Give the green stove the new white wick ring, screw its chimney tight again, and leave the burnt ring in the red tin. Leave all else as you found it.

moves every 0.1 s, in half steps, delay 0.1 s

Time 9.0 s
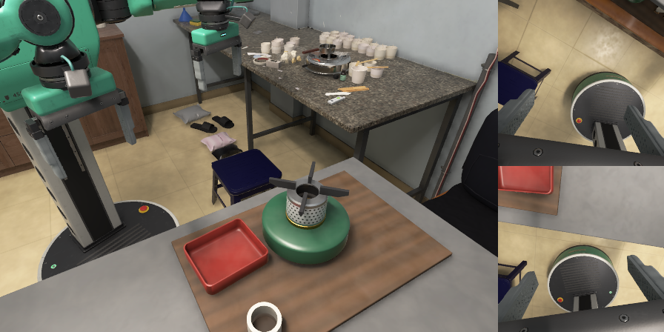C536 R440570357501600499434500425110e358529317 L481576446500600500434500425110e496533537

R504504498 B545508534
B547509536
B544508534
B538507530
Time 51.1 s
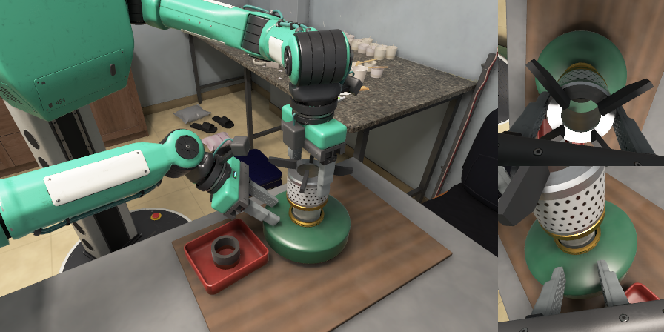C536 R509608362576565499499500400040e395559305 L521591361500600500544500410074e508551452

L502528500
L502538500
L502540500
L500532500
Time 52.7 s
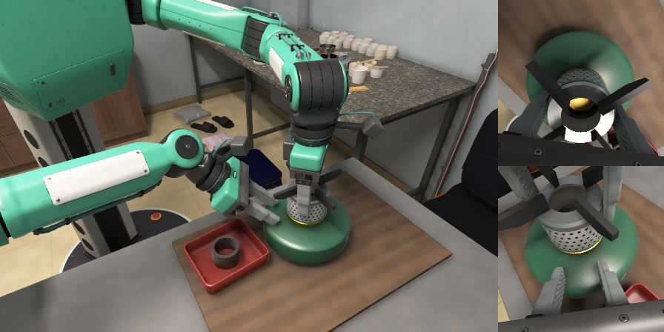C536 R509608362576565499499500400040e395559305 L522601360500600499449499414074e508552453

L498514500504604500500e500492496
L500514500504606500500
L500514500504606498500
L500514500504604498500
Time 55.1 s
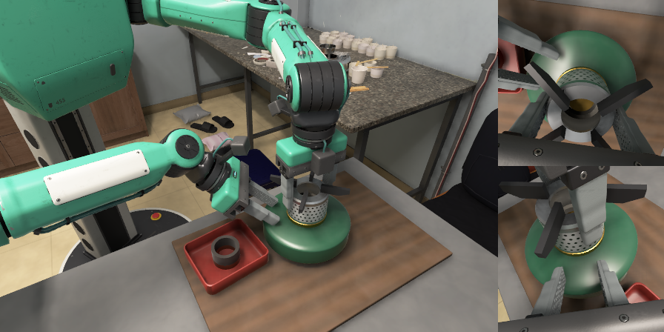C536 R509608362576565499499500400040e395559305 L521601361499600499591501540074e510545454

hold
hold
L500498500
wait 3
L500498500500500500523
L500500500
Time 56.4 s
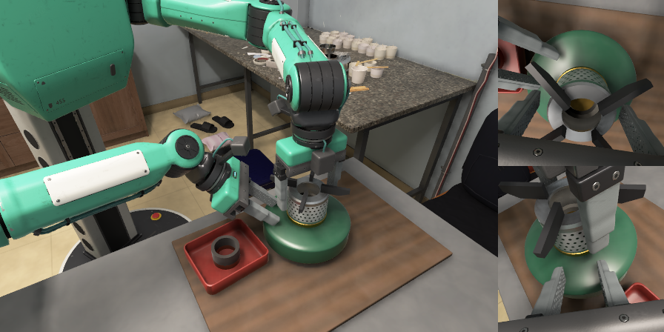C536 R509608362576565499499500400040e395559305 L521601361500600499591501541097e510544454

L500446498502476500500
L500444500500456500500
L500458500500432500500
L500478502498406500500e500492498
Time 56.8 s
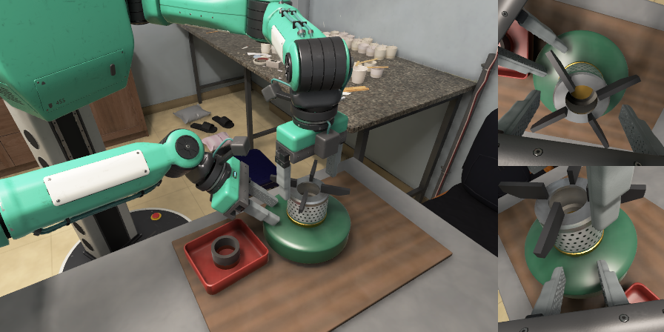C536 R509608362576565499499500400040e395559305 L521590360501600500579500562097e510540453

L500494500498390500500e498500498
L502500502498386500500
L502502502498386500500e500502496
L500502502500386500500
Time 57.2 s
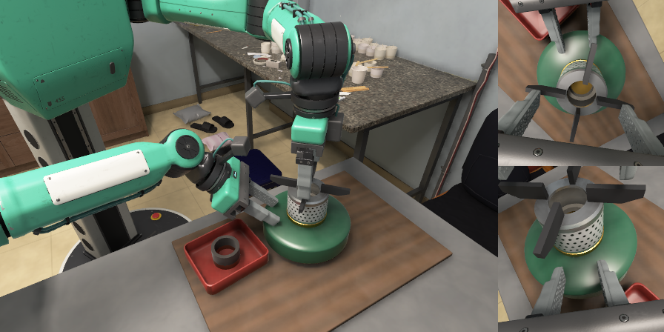C536 R509608362576565499499500400040e395558305 L521589360500600500511500599097e510540453

L500500500500386500500
L502500500498386500500
L502502500498386500500e498504498
L500500502498386500500
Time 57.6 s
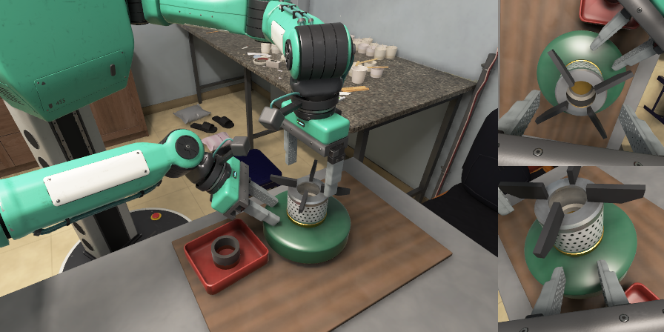C536 R509608361576565499499500400040e395559305 L522589361500600500433500574097e510541453

L500500500498386500500
L500502500498384500500
L502502500498386500500
L500500500498386500500e498506498
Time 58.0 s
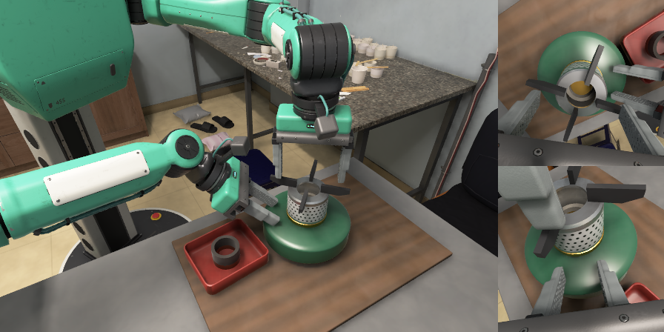C536 R509608362576565499499500400040e395559305 L521589360500600500400500498097e509544453

L500500502500386500500
L500500502500386500500
L500502500498386500500e498508496
L502500500498386500500
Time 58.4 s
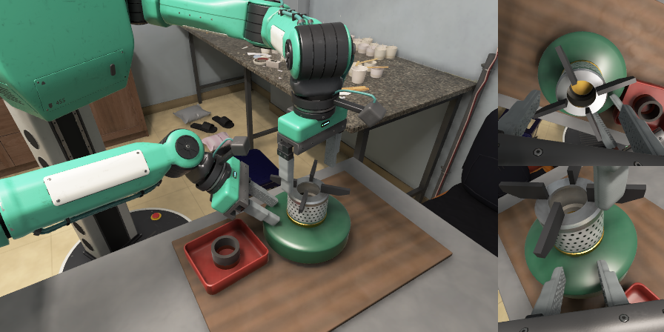C536 R509608362576565499499500400040e395559305 L521589361500600500444500417097e509545452

L502500500498386500500
L500506500498386500500
L500530500498404500500e496522498
L502562502500430500500e494532501
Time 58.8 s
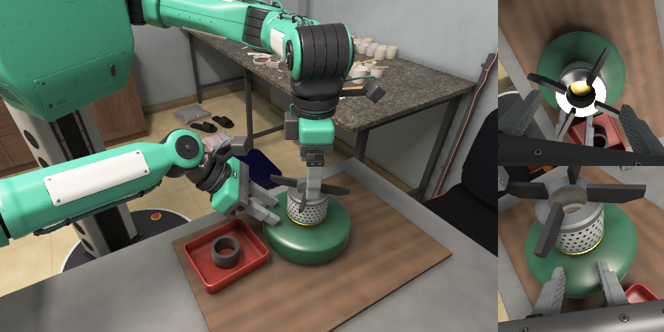C536 R509608362576565499499500400040e395559305 L521591360500600500520500402097e508548452

L502568502500454500500e494532501
L500550500500474500463e494526501
L500524500
L500508500500498500500
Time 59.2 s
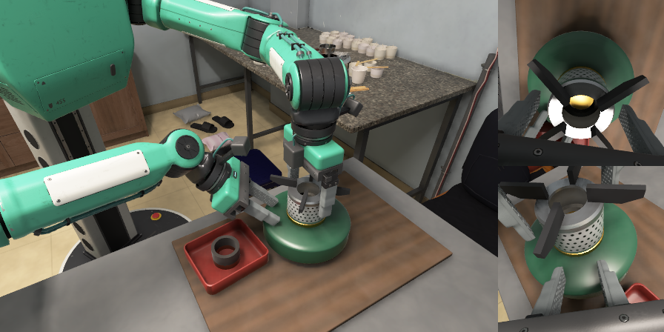C536 R509608362576565499499500400040e395559305 L522601361500600500542500409080e507554452

hold
hold
L502502500500514500500
L502502500500536500500
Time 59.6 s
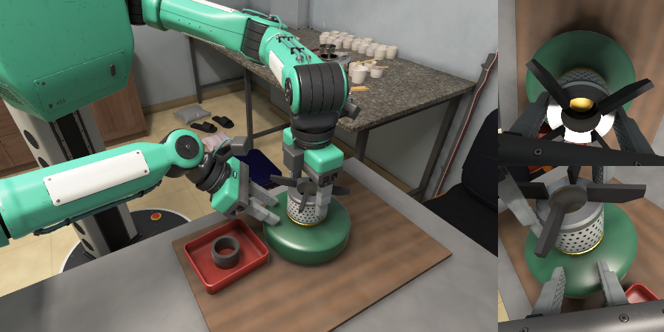C536 R509608362576565499499500400040e395559305 L521602361500600500536500407074e507554452

L502502502500564500500
L502502500500590500500
L502502500502604500500
L502502500502606500500e502484498
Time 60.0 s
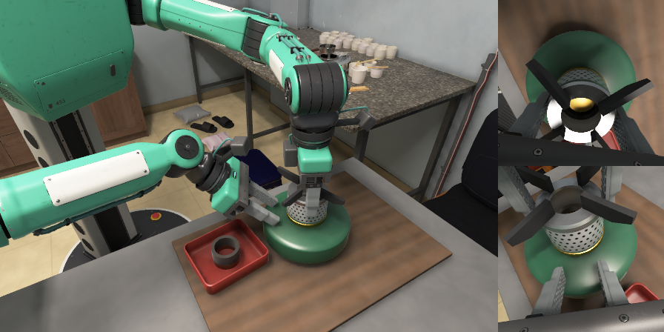C536 R509608362576565499499500400040e395559305 L521602361500600500480500402074e508553453

L502502500502606500500
L502502500502606500500
L502502500504606500500
L502502500504606500500e499484494
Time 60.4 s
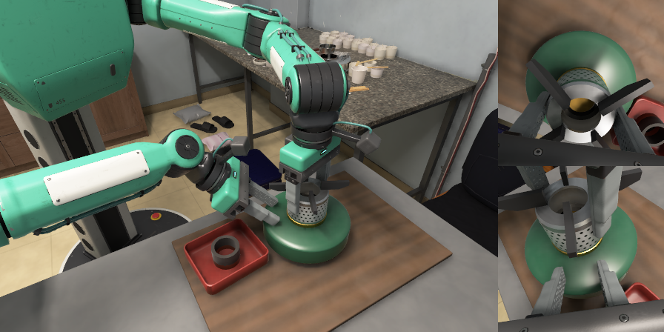C536 R509608362576565499499500400040e395559305 L521602361500600499411499454074e509551453

L502502500504606498500
L502502500504606498500
L502502500504608498500
L502502500504606498500
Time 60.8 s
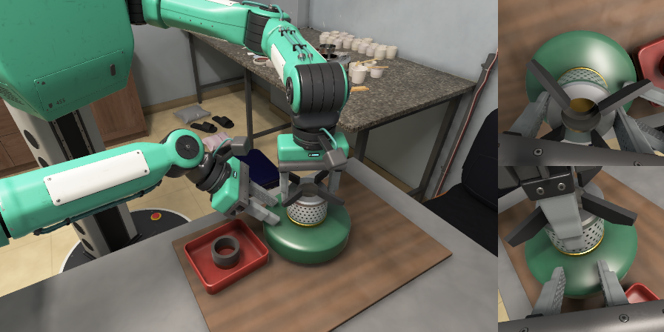C536 R509608362576565499499500400040e395559305 L521602361499600499402499521074e509549453

L502502500502606498500e500490496
L500502500502606498500
L500502500502606498500
L500502500502608498500
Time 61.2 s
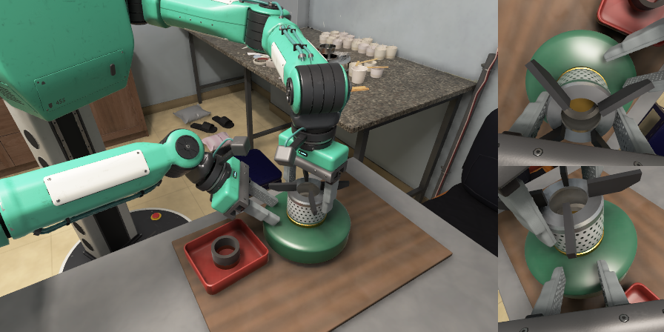C536 R509608362576565499499500400040e395559305 L522602361500600500446500584074e509547453

L500502500502608498500e500492498
L500502500502606500500
L500502500502606500500
L500502502502606500500e500492498
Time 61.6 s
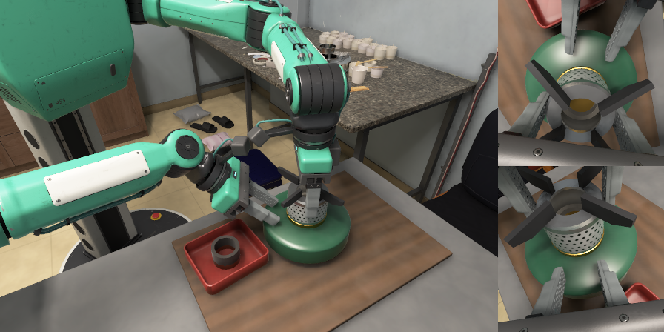C536 R509608362576565499499500400040e395559305 L522602360500600500522500598074e509546453

L500502502502606500500
L500502502502606498500
L500502502502594498500
L500502502502574498500
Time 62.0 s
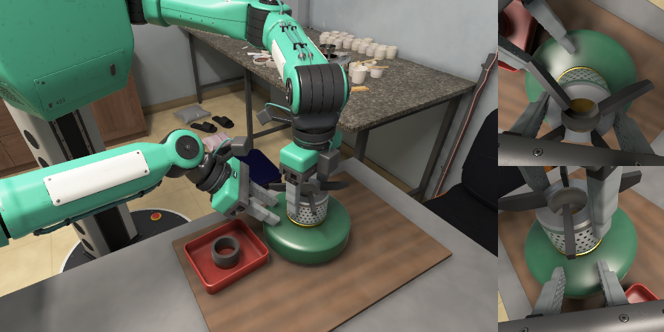C536 R509608361576565499499500400040e395558305 L521602360500600499586501551074e510545454

L502502502502546498500e499490494
L502502502502520498500
hold
hold
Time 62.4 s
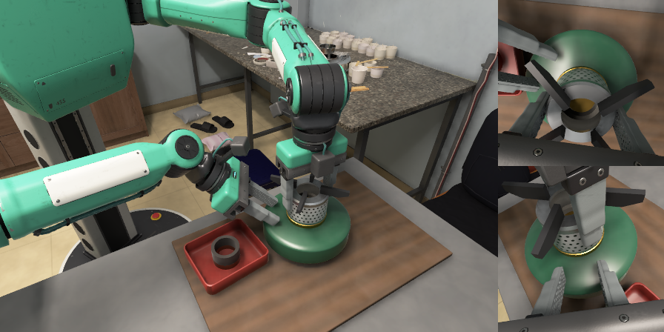C536 R509608362576565499499500400040e395559305 L521602360499600499593501538074e510544453

L502502502502500498523
hold
hold
hold
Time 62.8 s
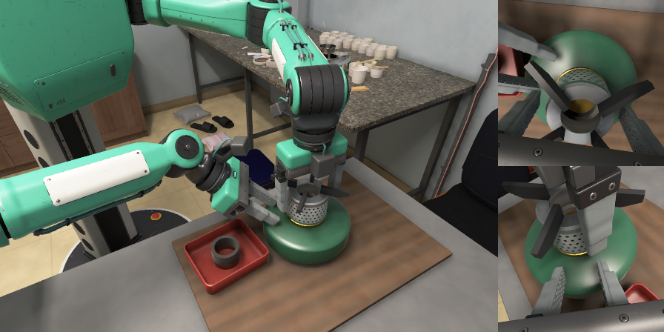C536 R509608362576565499499500400040e395559305 L522603361500600500593500538097e510544453

L500492500500498500500
L500468500500494500500
L500446502500484500500
L500440502500468500500
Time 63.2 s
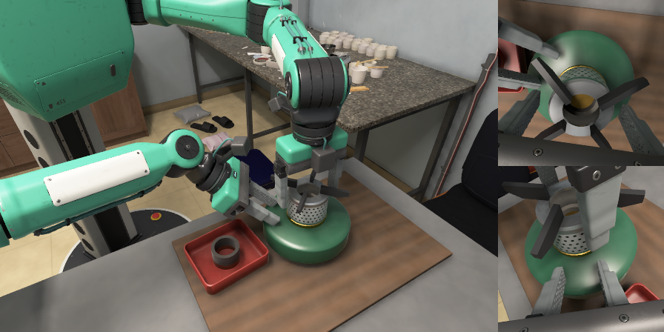C536 R509608362576565499499500400040e395559305 L521595361500600500589500545097e510541454

L500450500500450500500
L500470500500422500500
L500490500498398500500e499498494
L502500502498388500500e500500496
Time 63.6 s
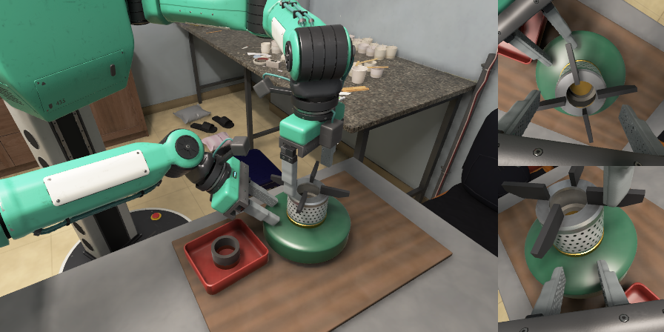C536 R509608362576565499499500400040e395559305 L521589360500600500546500589097e510538453

L502500502498386500500
L500500500498386500500
L500504500500388500500e495508494
L500500500500388500500
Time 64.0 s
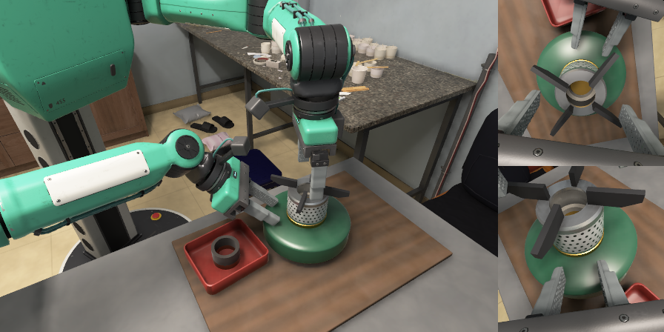C536 R509608362576565499499500400040e395558305 L521589361500600500474500597097e510539453

L500500500498386500500e500500496
L500502502498386500500
L502500502498386500500
L502500500498386500500
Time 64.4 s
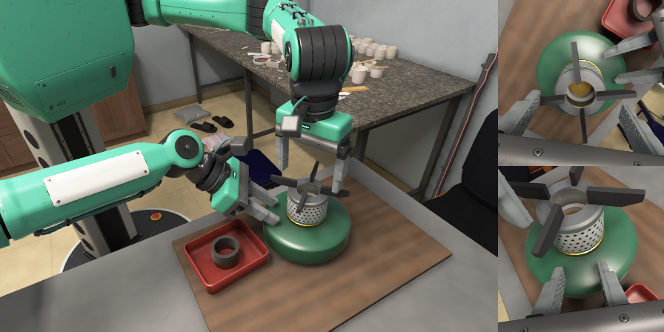C536 R509608362576565499499500400040e395559305 L521589361500600500411501545097e510540453

L500502500500388500500e495506492
L500500500500388500500
L500500500498386500500
L500502502498386500500e500504496
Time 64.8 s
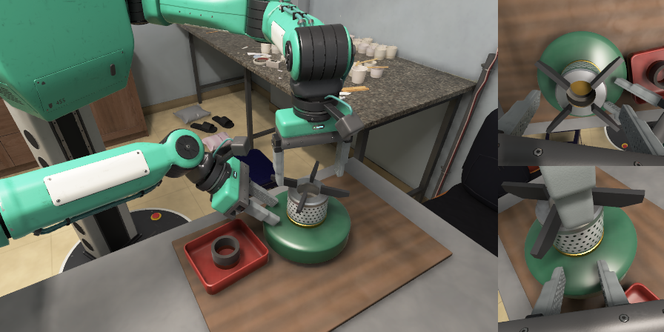C536 R509608362576565499499500400040e395559305 L521589360500600500407500464097e510542453

L502500502498388500500
L502500500498388500500
L500500500498386500500
L500500500498386500500e498504498
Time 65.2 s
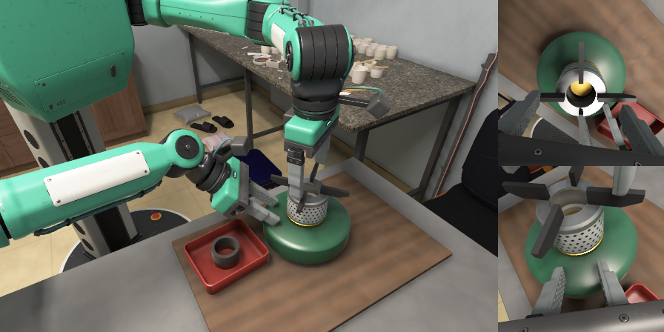C536 R509608362576565499499500400040e395559305 L521589361500600500475500403097e509543453

L500510500498398500500
L502544502500434500500
L502574502500472500500
L502564500
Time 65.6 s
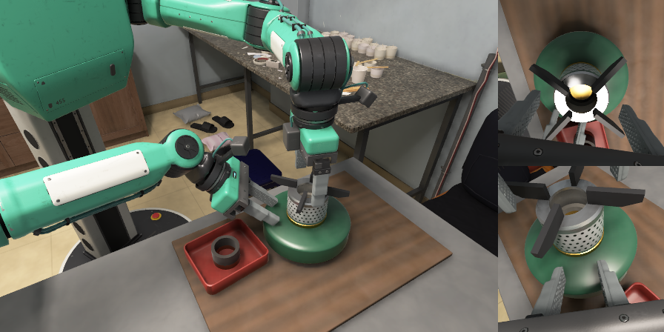C536 R509608362576565499499500400040e395559305 L521599361500600500516500401097e509548453

L500538500500498500463
L500516500
hold
hold
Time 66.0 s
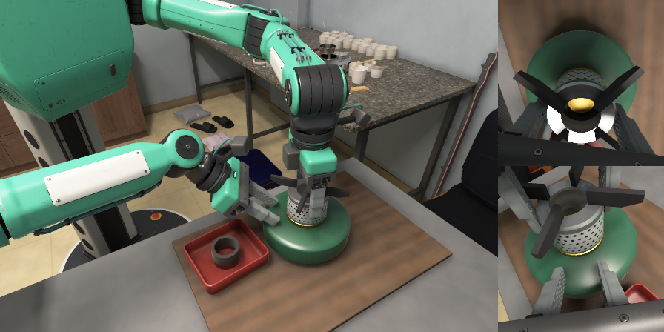C536 R509608362576565499499500400040e395559305 L521602361500600500517500401073e508551453

L500500500500506500500
L500500500500526500500
L500502500500550500500
L500502502500576500500e502492502
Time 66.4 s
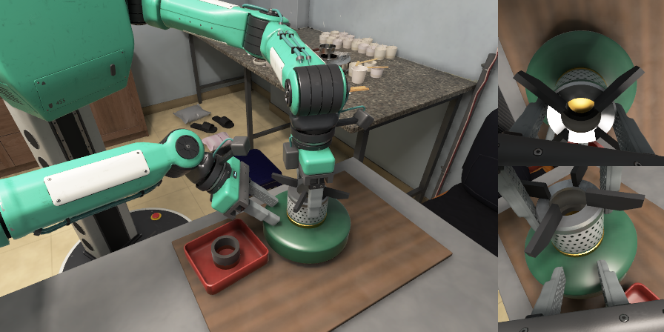C536 R509608362576565499499500400040e395559305 L521602361500600500490500400073e508551453

L500502502502594500500
L500502500502600500500
L500502500502602500500
L500502500502600500500e500490498
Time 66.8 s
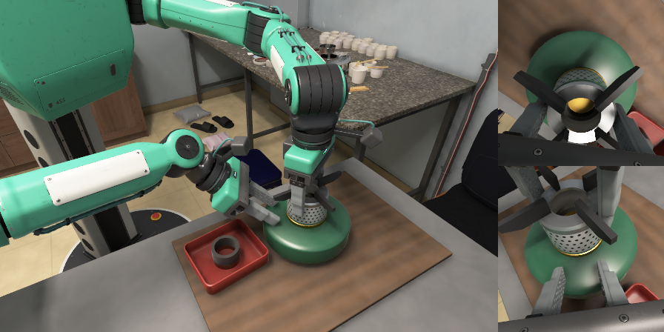C536 R509608362576565499499500400040e395559305 L521602361500600499432499426073e509549454

L500502500504602500500
L500502500504602500500
L502502502504602498500
L502502502502602498500e502488496
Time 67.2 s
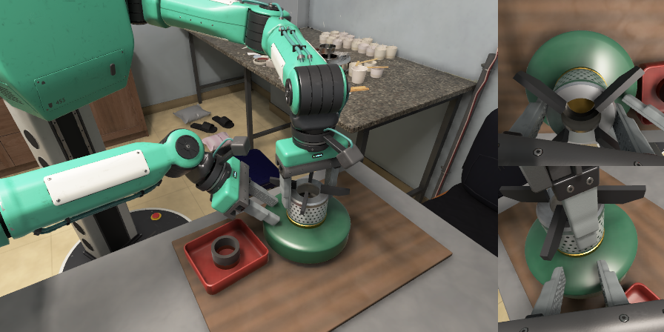C536 R509608362576565499499500400040e395558305 L521602361500600499400500492073e509548454

L502502502502602498500
L500502500502600498500
L500502500502598498500
L500502500502592498500
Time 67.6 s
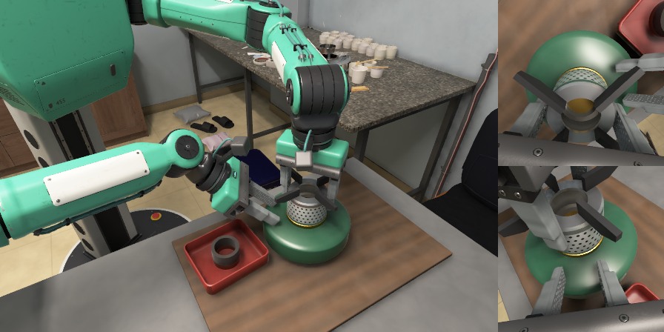C536 R509608362576565499499500400040e395559305 L521603361499600500427500568073e509546453

L500502500502582498500e499490494
L500502500502568498500
L500502500502556498500
L500502500502546498500
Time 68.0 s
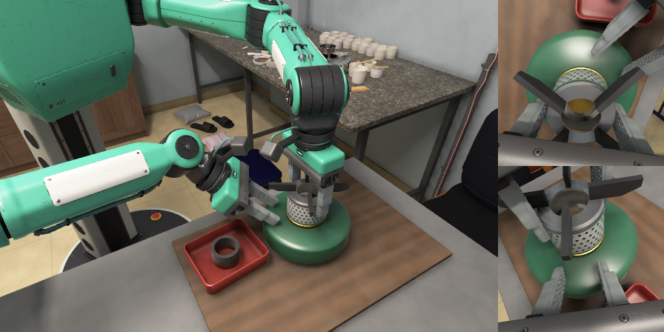C536 R509608362576565499499500400040e395559305 L521603360500600500465500594073e509545453

L500502502502540498500
L502502504502536498500
L503502506502532498500
L503502508502524498500
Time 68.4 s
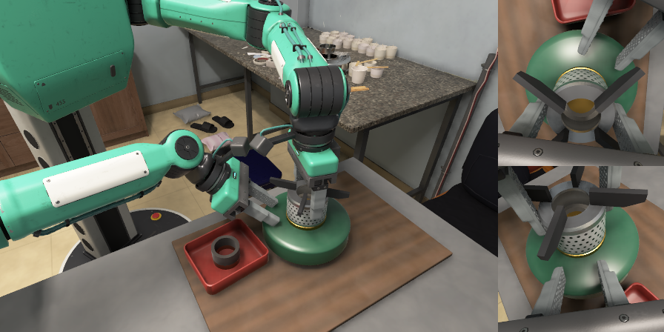C536 R508608361576565499499500400040e395559305 L521603359500600499486501599073e509545453

L503502508502516500500
L503502510502514500500
L503502510502514500500
L503502512502514500500
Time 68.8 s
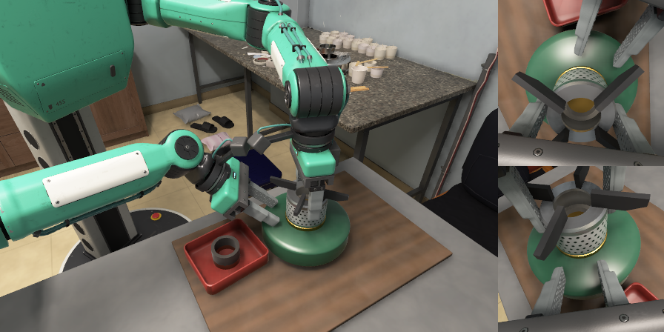C536 R509608361576565499499499400040e395559305 L521603359500600499491501600074e509545453

L503502512502514500500
L503502512502514500500
L501502512502514500500
L501502512504512500500
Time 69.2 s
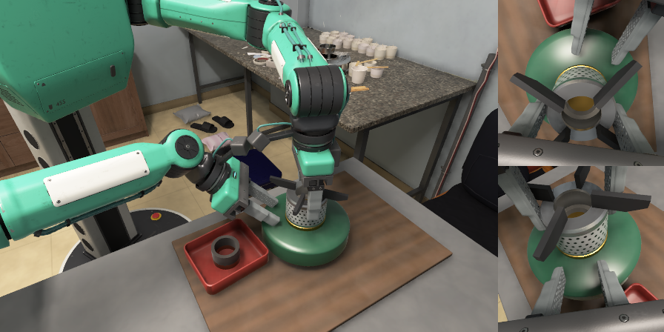C536 R509608361576565498499499400040e395559305 L521602359500600499497501600074e510545453

L501502512504512500500
L501502512504512500500
L501502512504512500500
hold
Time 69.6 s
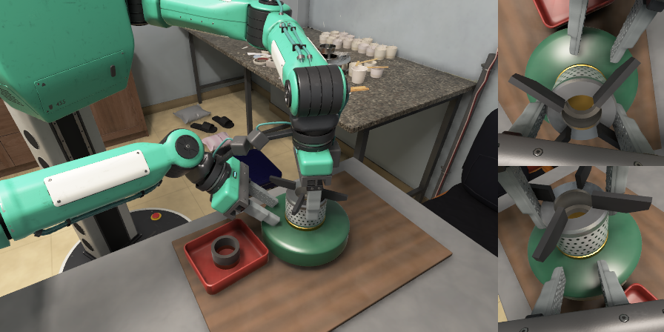C536 R509608361576565498499499400040e395559305 L522602359501600498501502600074e509545453

hold
L500500504500500500500
hold
hold
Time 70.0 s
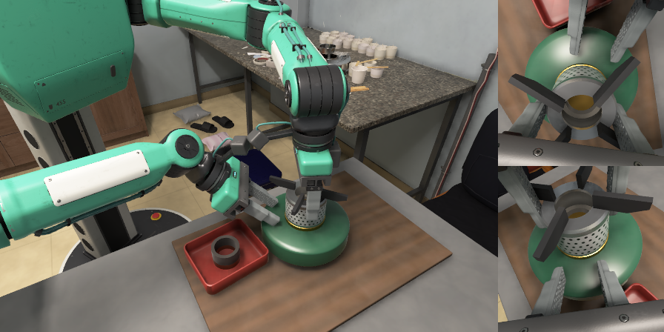C536 R509608362576565499499499400040e395559305 L522602359501600499501501600074e509545453

hold
L500500502500500500500
hold
hold
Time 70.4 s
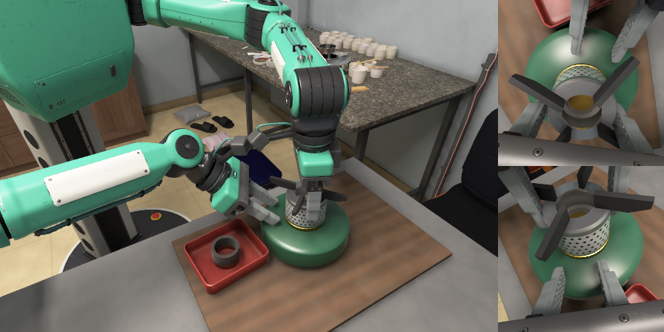C536 R509608362576565499499500400040e395559305 L522603359500600500500500600074e509545452

hold
L500500502498500500536
hold
hold
hold
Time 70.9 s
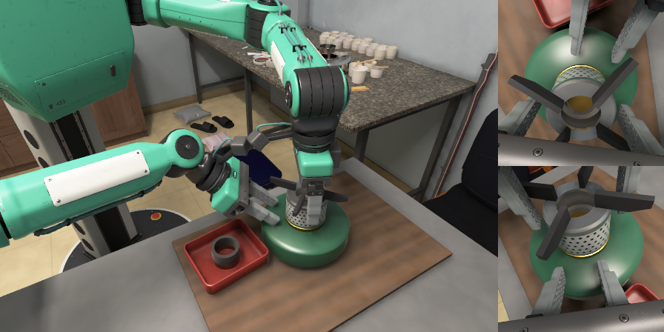C536 R509608362576565499499500400040e395559305 L521602359500600499500501600110e509545452

L502500500
R498522498 L500490504502502500500
R496508498501502508540 L499478510
R494480499501500506540 L499458510502494500500
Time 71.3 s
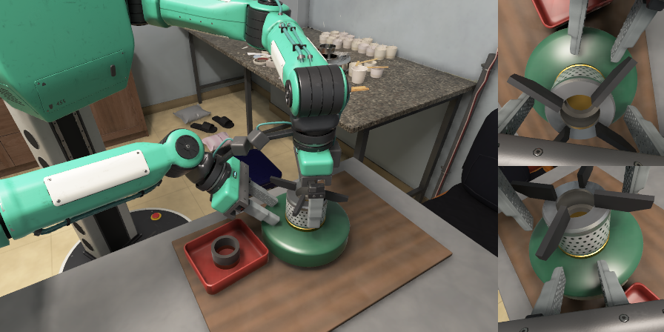C536 R508608361575566499499500400041e395558305 L522601360500600500501500600110e509544453

R488450501500500504540 L499438506500484500500
R466430503498500502540 L494432521498484500500
R438436504498500502529 L490442547500488500500
R428448503 L489458573500492500500e528480564
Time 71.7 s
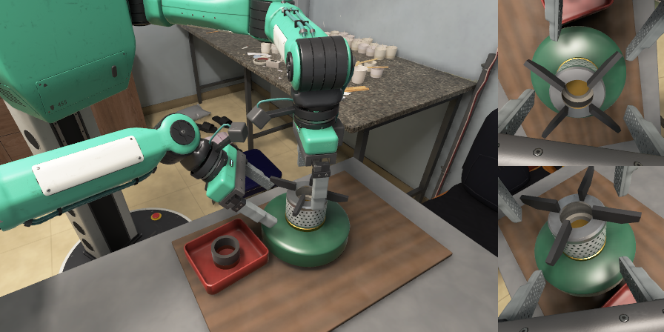C536 R501597361574568499499499400110e391551302 L521588364501600500491500600110e512538458

R430458502 L488470587
R444470503 L488480589
R462478504 L489484579
R478488502 L491488559
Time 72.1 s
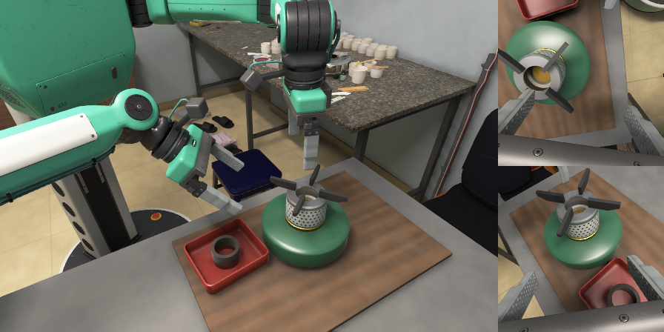C536 R490591362573568499499499400110e382548298 L519583380501600500490501599110e518536476

L494492541
L496496522
hold
L498500502
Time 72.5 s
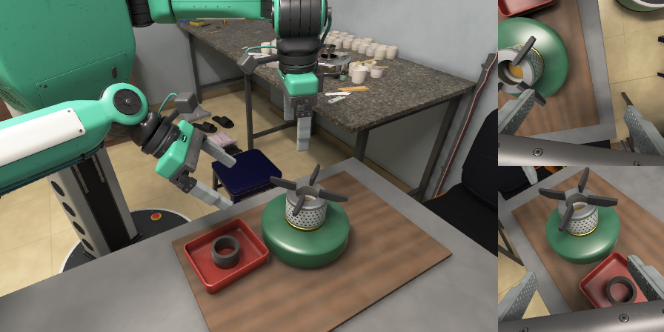C536 R488590362573568499499499400110e382547297 L518582388501600500490500599110e519536481

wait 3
L498498502
R500500504 L496498502
hold
hold
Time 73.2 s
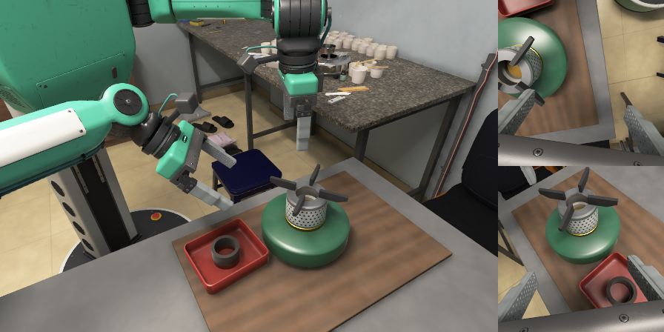C536 R489590362573568499499499400110e382548298 L518582388500600500490500599110e519536481

hold
hold
hold
hold
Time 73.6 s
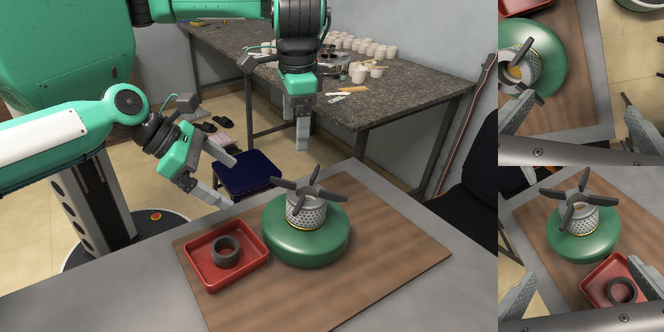C536 R489590362573568499499499400110e382548298 L518582388500600500490500599110e519536481

hold
hold
hold
hold
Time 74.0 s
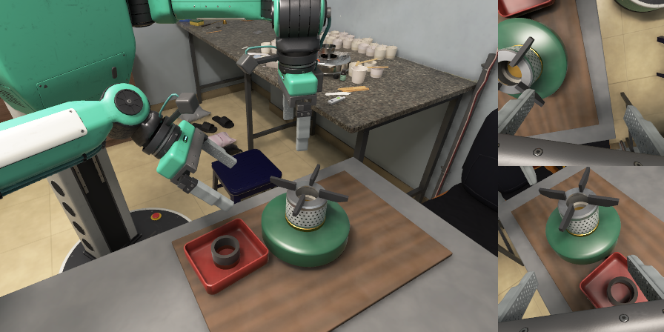C536 R489590362573568499499499400110e382548298 L518582388500600500490500599110e519536481

done
